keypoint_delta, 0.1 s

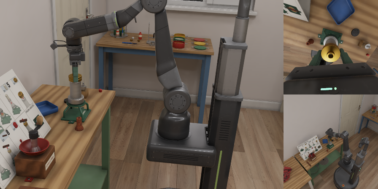R -276 542 1449, 0 100 0, -24 0 97, 59. Base. Camera 737, 2 39 92, 100 -5 0

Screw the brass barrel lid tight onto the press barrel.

R500500500503501491498501510 B500500500
